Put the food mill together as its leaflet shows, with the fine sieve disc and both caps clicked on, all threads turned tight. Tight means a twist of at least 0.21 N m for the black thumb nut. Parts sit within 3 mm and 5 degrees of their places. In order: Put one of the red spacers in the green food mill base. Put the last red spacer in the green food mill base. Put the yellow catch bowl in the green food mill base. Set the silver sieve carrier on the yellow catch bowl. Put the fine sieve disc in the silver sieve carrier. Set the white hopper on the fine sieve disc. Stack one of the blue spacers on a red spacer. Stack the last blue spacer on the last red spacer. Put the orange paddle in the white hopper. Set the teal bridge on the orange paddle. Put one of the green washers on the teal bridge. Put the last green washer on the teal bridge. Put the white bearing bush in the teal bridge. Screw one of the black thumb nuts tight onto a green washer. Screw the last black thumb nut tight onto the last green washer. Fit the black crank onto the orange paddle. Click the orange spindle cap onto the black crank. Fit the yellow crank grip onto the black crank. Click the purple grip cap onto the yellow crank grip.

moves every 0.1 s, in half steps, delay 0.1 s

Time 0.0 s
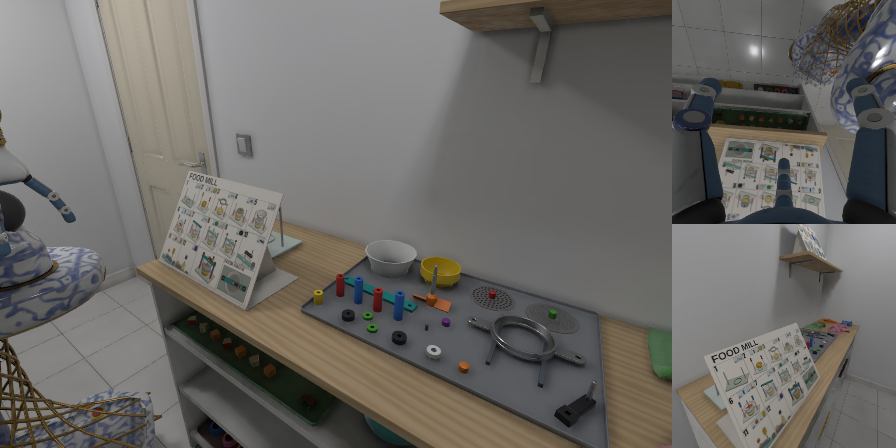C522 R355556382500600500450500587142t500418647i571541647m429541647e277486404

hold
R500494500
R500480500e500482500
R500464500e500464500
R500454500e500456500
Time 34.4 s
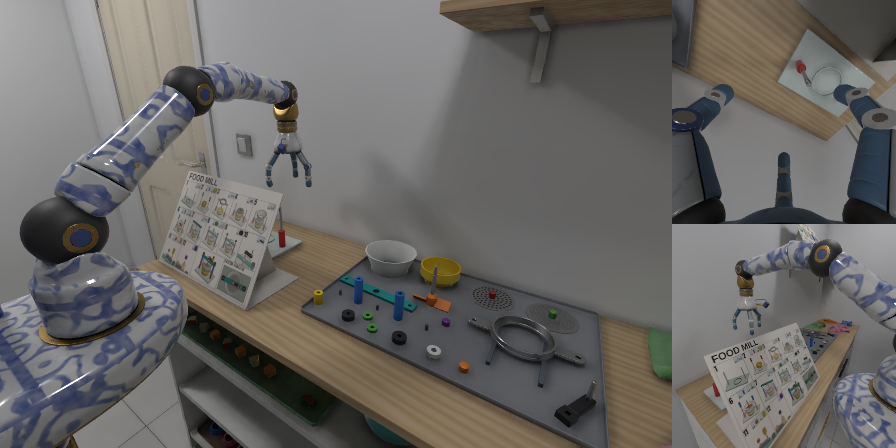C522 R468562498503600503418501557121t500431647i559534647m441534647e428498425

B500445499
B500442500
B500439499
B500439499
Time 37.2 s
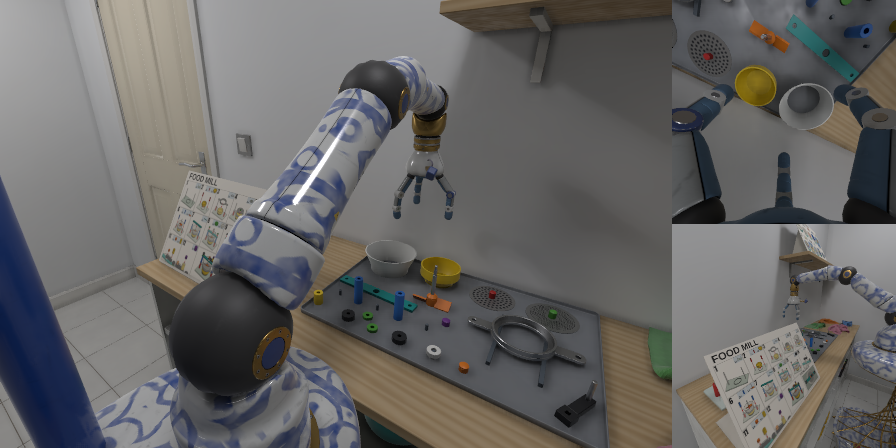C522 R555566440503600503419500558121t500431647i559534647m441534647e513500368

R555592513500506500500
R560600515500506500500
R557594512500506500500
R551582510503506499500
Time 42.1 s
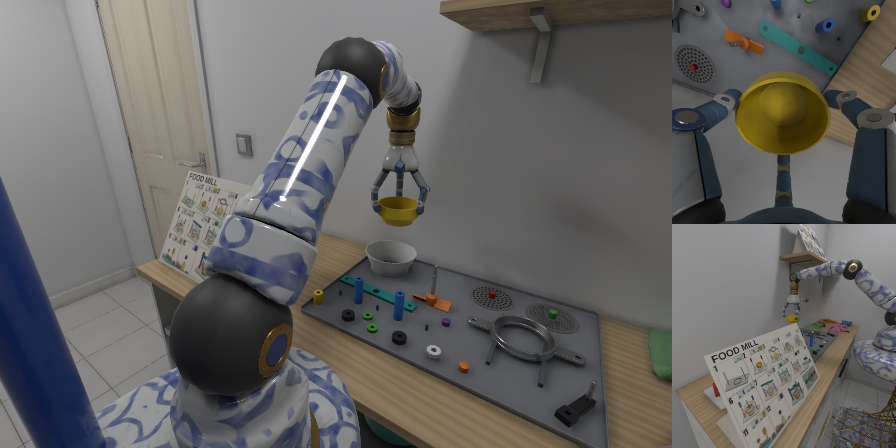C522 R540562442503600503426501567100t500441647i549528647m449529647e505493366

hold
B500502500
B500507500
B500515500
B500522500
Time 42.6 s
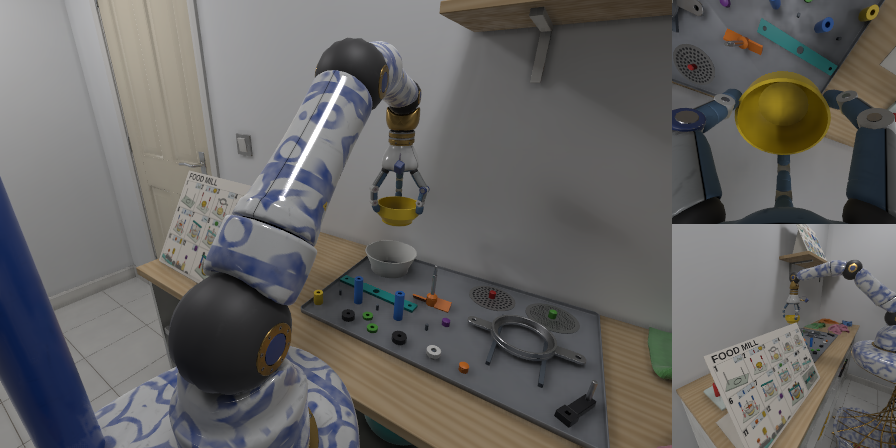C522 R539562442503600503426500567100t500441647i549528647m449529647e504493367

B500529499
B500536499
B501541500
B501545500
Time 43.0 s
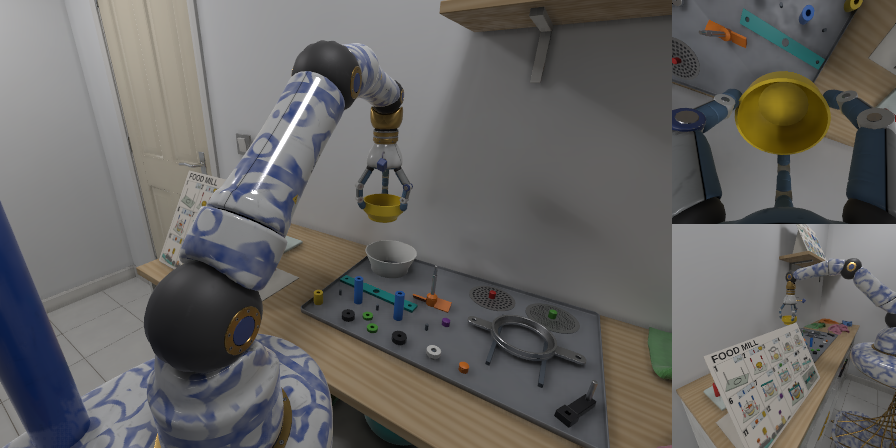C522 R531562448503600503426500567100t500441647i549528647m449529647e494494374

B500549499
B500551499
R498498499 B500552500
B501552500
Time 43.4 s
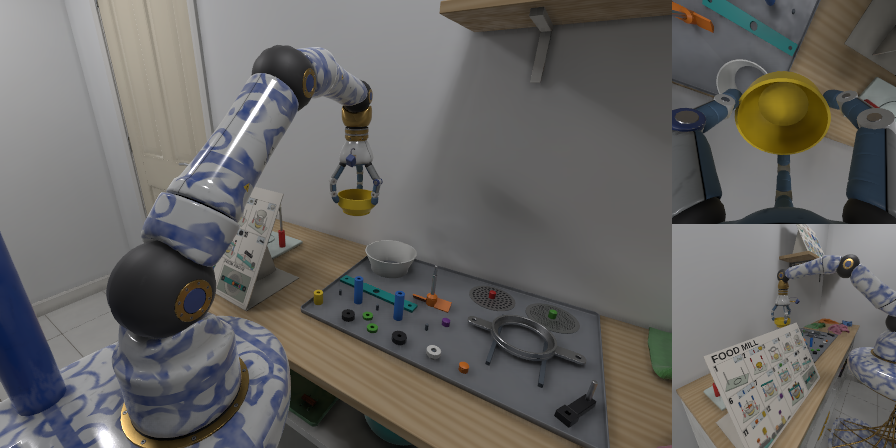C522 R512562461503600503426500567100t500441647i549528647m449529647e477494386

B501550499
B500548499
B500544499
Ri489493499m512494500 B500539500
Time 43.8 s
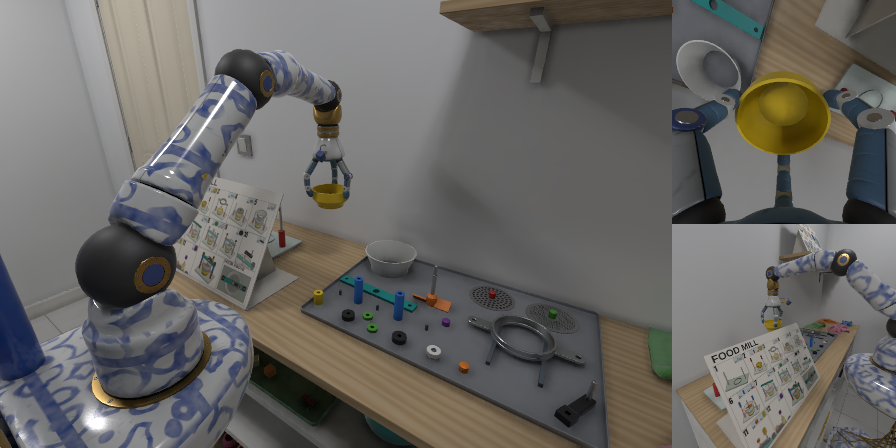C522 R495562475503600502426501567100t500441647i549528647m449529647e459494399

B500534500
B500528499
B501521499
B501514500
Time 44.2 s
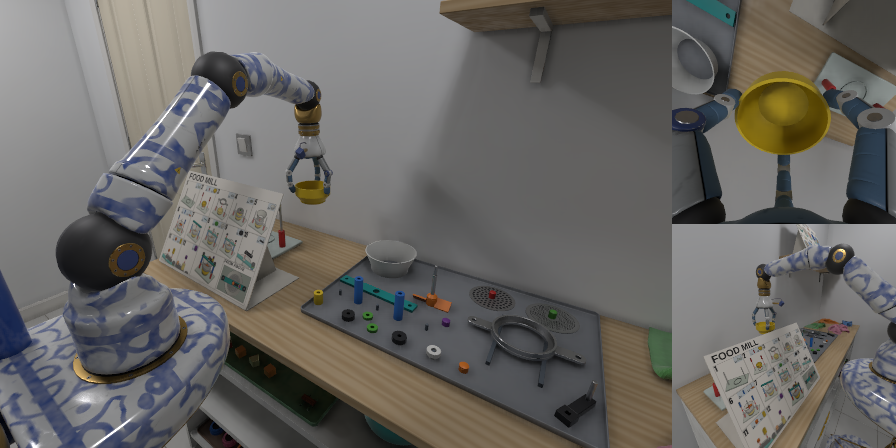C522 R483562482503600502426501567100t500441647i549527647m450529647e447494408

hold
hold
hold
hold
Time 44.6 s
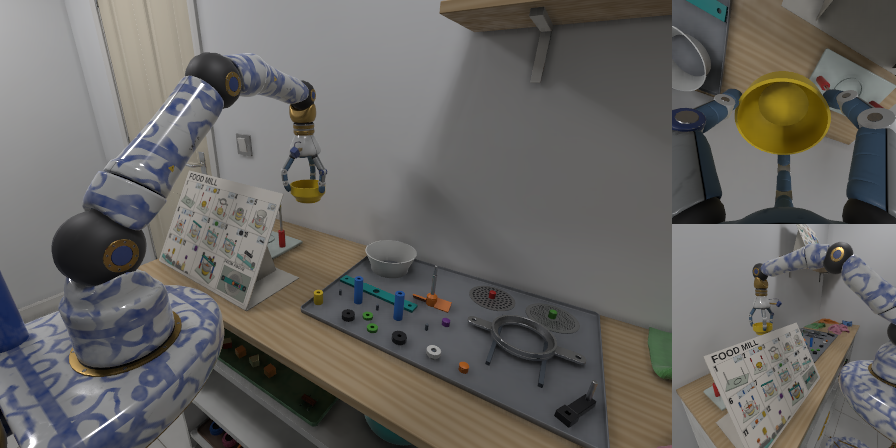C522 R480562485503600502426501567100t500441647i549527647m450529647e444494410

hold
R487494507
R470490516
R442482530500502500500
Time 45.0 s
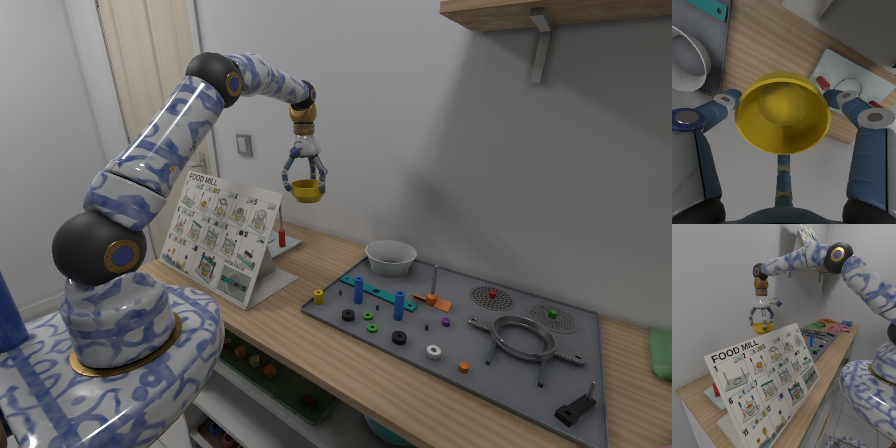C522 R479562486503600503426500567100t500441647i549527647m450529647e444494410

R417478543
R397484553500502500500i489494500m511493500
R389496559
R391524558500502500500
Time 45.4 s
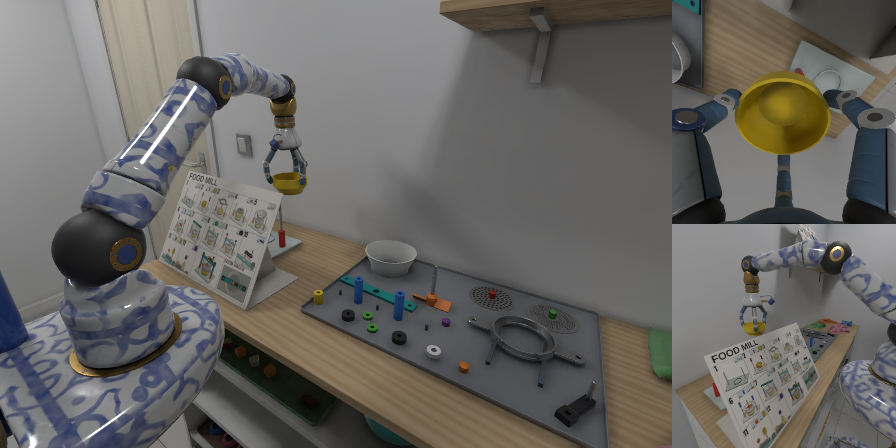C522 R465558493503600503427501568100t500441647i549527647m450529647e437496415

R402554553502504501500
R419580544
R437596533
R460596521
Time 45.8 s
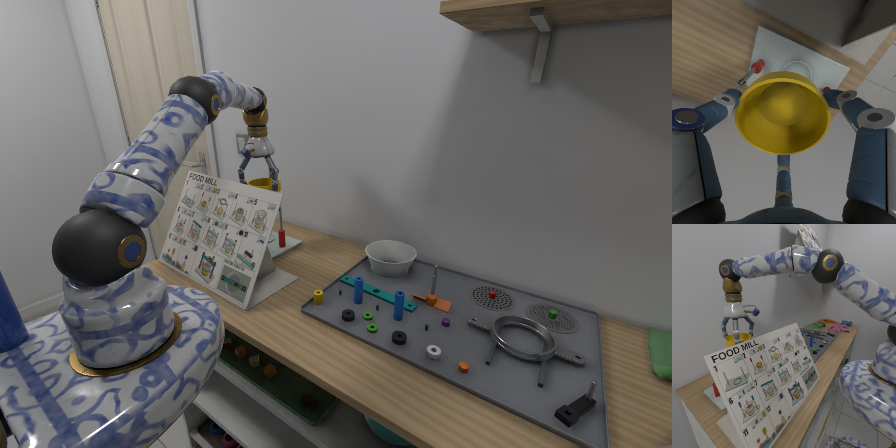C522 R442566506503600503428501570100t500441647i549528647m449529647e428504424

R475592513
R487586507
R495582503502502501500
R498564499
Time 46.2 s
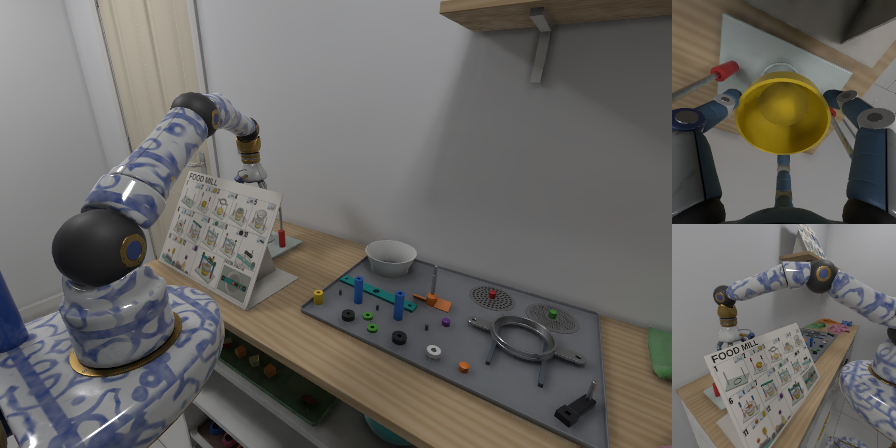C522 R434589510503600503428500570100t500441647i549528647m449529647e426511429

R500538500
R500518500
R500508500
hold
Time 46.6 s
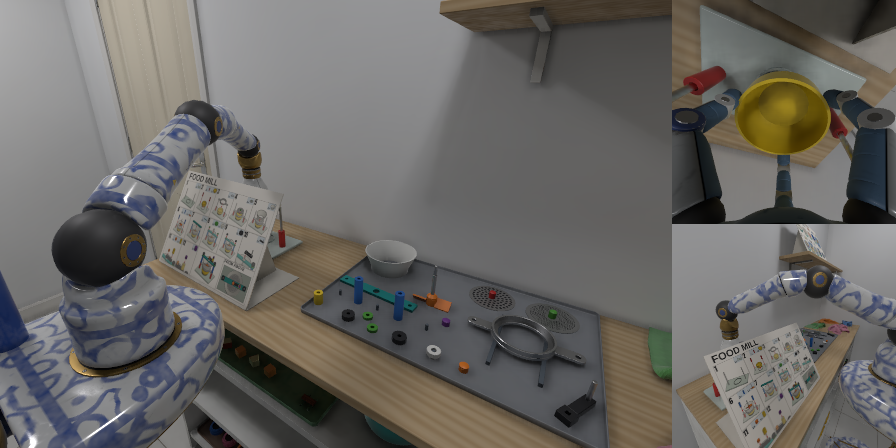C522 R434599510503600503429500570100t500441647i549528647m449529647e426514431

hold
hold
hold
R508504496
R513510493
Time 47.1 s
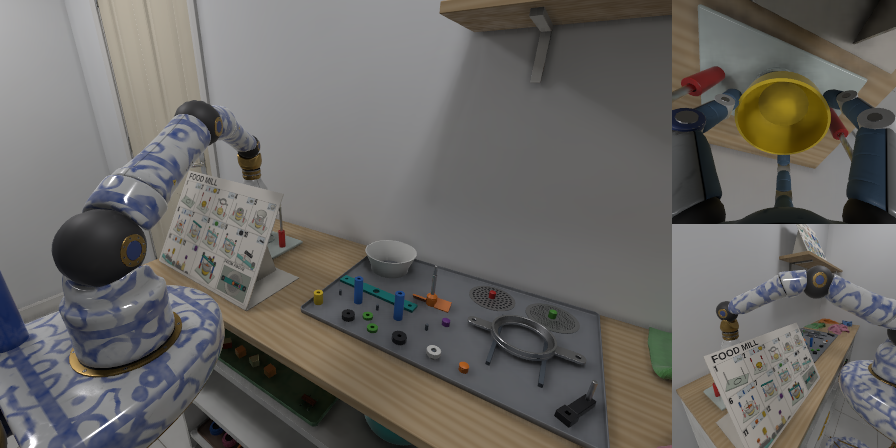C522 R434600510503600504429500570100t500441647i549528647m449529647e426514431

R511516493
R508520496
R503518497
R501514498
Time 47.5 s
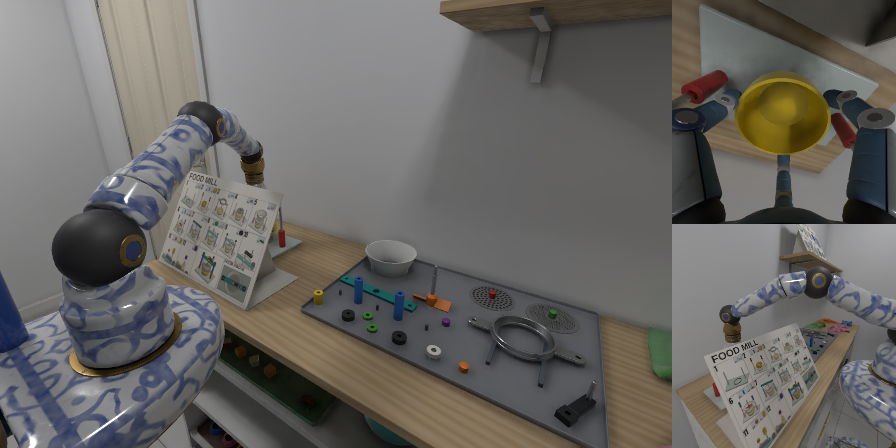C522 R436604509503600503429500570100t500441647i549528647m449529647e427514431

R500510500
R500510500
R500506500
R500504500
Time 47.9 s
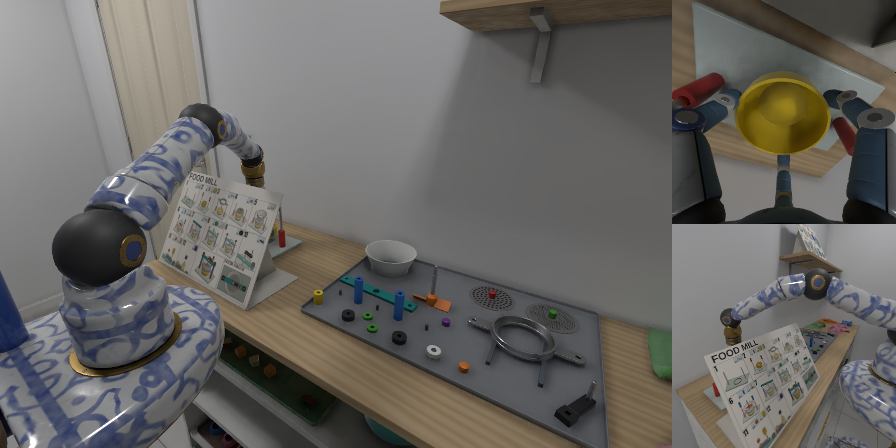C522 R436606509503600503429500570100t500441647i549528647m449529647e427515431

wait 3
Rt500504500i495497500m506497500
Rt500499500i500500501m500500501
Ri501500500m499500500
Rt500498500i501501500m499501500
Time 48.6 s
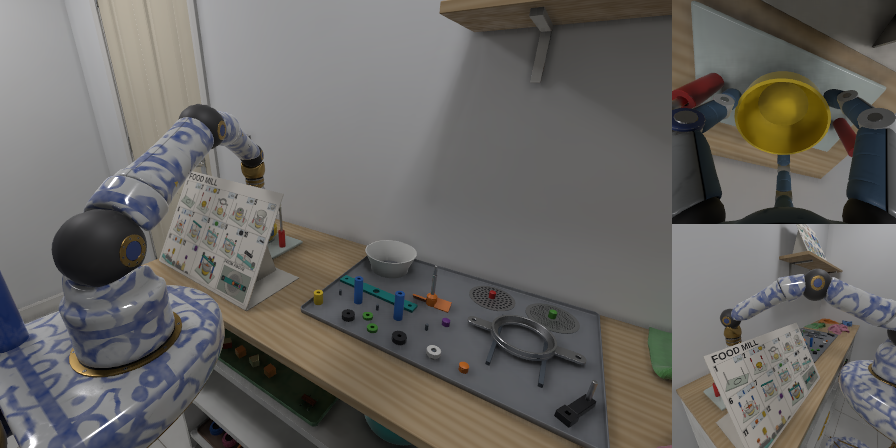C522 R436607509503600503429500570101t500440646i550528647m449529647e427516431

Rt500498500i502501500m498501500
Rt500497500i502501500m498501500
Rt500493500i508505500m493504500
Rt500495500m495503500
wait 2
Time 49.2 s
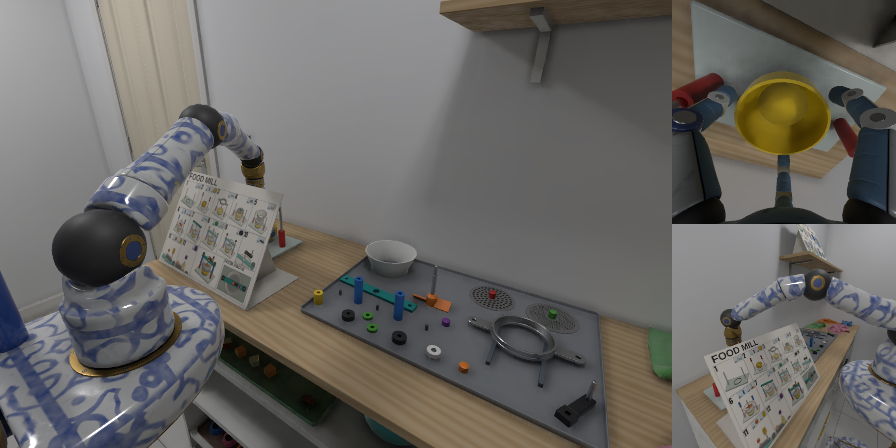C522 R436607509503600503429500570114t500434647i555531647m443532647e427516431

hold
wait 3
R500486500
R500468500
R501444498
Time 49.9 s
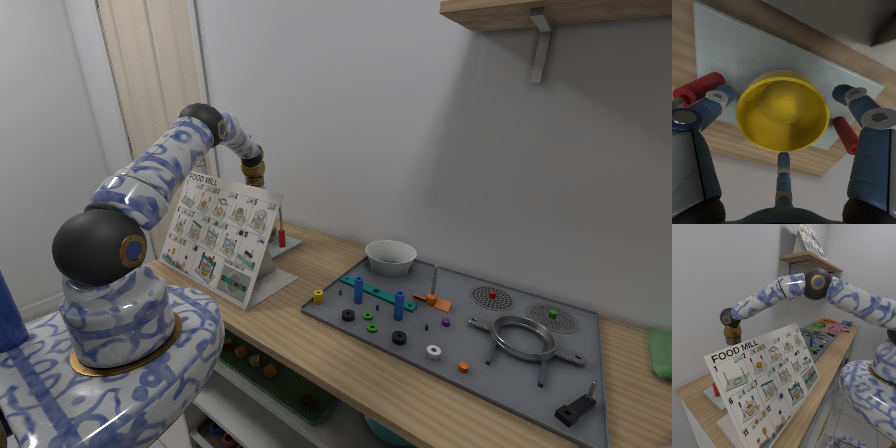C522 R436605509503600503429500570118t500433647i559533647m442533647e427515431

R501424498
R500414500
R500412500
R502414501
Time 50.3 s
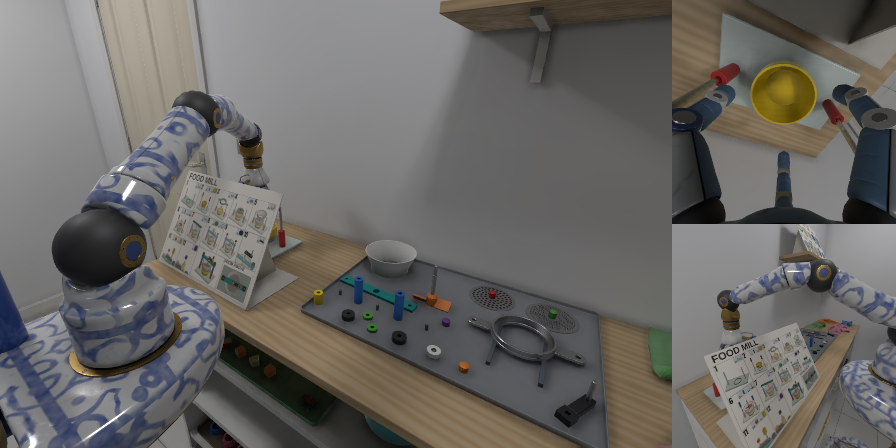C522 R436588509503600504429500570118t500433647i559533647m442533647e427509428

R505414497
R516422488
R533430475497502501500t500499500i501501500m498501500
R558454455497516501500t500493500i506504500m494504500
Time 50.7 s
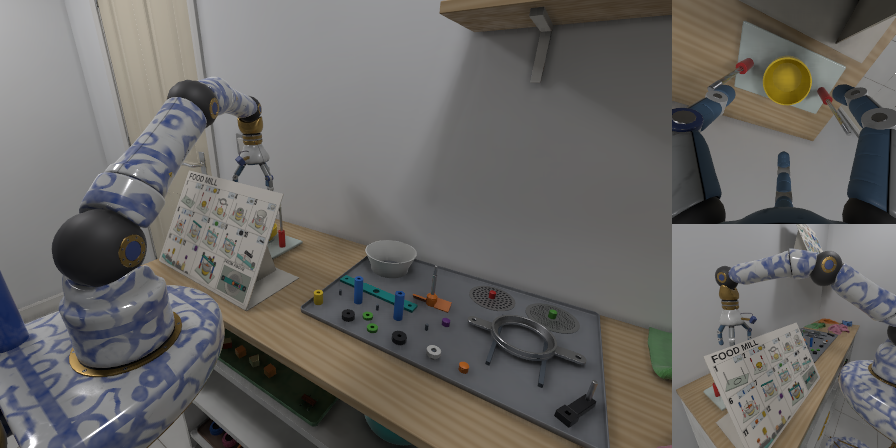C522 R438570507503600504429500570118t500433647i559533647m442533647e427504425

R579476441500532500500
R591490430500536500500
R597496424499534502500
R602500423499532502500
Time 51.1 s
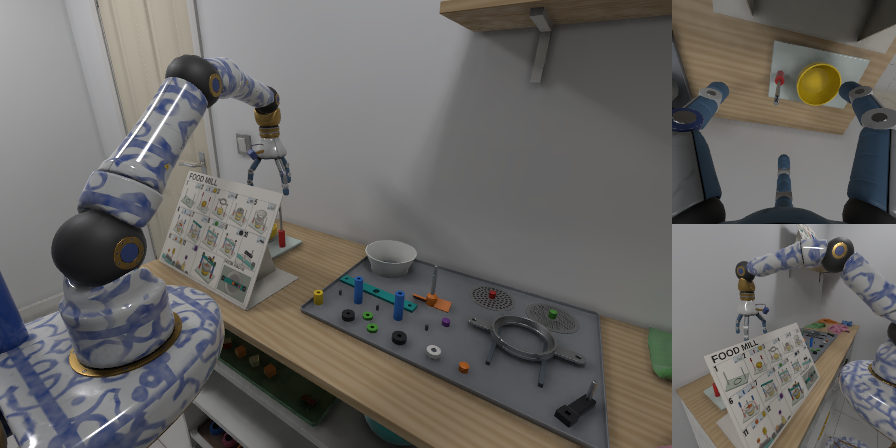C522 R456565494503600503446499584132t500426646i564537647m436537647e433494415

R602500423499532502500
R600498423500532500500
R600498423500534500500
R600500423500534500500
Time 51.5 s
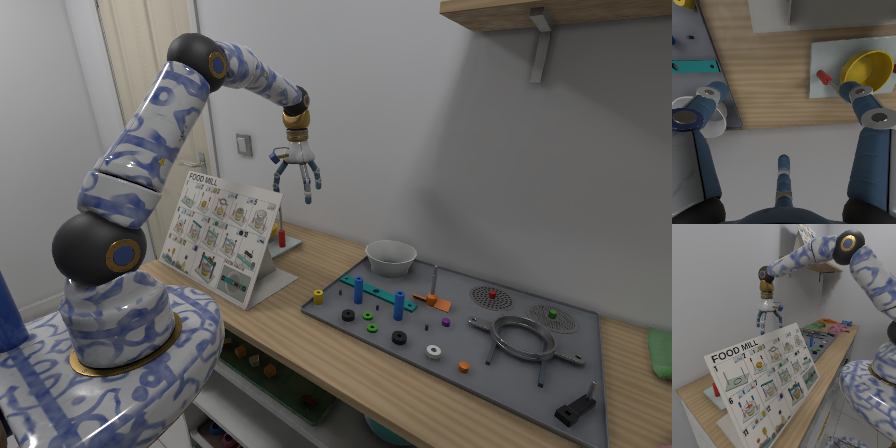C522 R475565479502600503465498594133t500425646i565537647m436537647e440487405

R601500425500532500500
R601500425497532501500
R599500424497532501500
R592500428500530500500
